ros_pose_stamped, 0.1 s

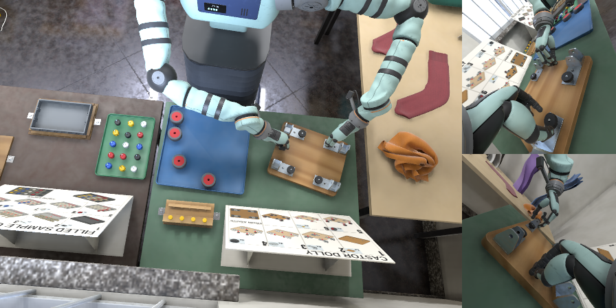R 423 245 26, 6 27 -96, 21 94 27, 0, tips 11 41 101, 17 37 103, 4 40 103. L 389 415 55, 0 0 -100, -77 64 0, 19, tips 12 -17 104, 13 -61 105, 5 -37 62. Base. Camera 841 56 1065, -33 2 -94, -13 99 6
right_pose: {position: {x: 0.4234, y: 0.2447, z: 0.0258}, orientation: {x: 0.109, y: 0.985, z: 0.136, w: 0.013}}
right_gripper: {position: 0.0000}
right_thumb: {thumb_x: 0.0110, thumb_y: 0.0412, thumb_z: 0.1011}
right_index: {index_x: 0.0169, index_y: 0.0366, index_z: 0.1034}
right_middle: {middle_x: 0.0041, middle_y: 0.0399, middle_z: 0.1032}
left_pose: {position: {x: 0.3890, y: 0.4153, z: 0.0548}, orientation: {x: -0.426, y: 0.905, z: 0.001, w: 0.003}}
left_gripper: {position: 0.0189}
left_thumb: {thumb_x: 0.0125, thumb_y: -0.0174, thumb_z: 0.1043}
left_index: {index_x: 0.0128, index_y: -0.0612, index_z: 0.1053}
left_middle: {middle_x: 0.0051, middle_y: -0.0367, middle_z: 0.0620}
base: {forward: 0.0000, left: 0.0000, turn_left: 0.000}

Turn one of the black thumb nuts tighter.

right_pose: {position: {x: 0.4235, y: 0.2430, z: 0.0132}, orientation: {x: 0.107, y: 0.986, z: 0.129, w: 0.015}}
right_thumb: {thumb_x: 0.0110, thumb_y: 0.0482, thumb_z: 0.0961}
right_index: {index_x: 0.0189, index_y: 0.0326, index_z: 0.1014}
right_middle: {middle_x: 0.0021, middle_y: 0.0379, middle_z: 0.1032}
left_pose: {position: {x: 0.3899, y: 0.4158, z: 0.0542}, orientation: {x: -0.426, y: 0.905, z: 0.001, w: 0.002}}
left_gripper: {position: 0.0191}
left_thumb: {thumb_x: 0.0125, thumb_y: -0.0176, thumb_z: 0.1043}
left_index: {index_x: 0.0127, index_y: -0.0613, index_z: 0.1053}
left_middle: {middle_x: 0.0048, middle_y: -0.0368, middle_z: 0.0617}
base: {forward: -0.0001, left: -0.0001, turn_left: 0.000}
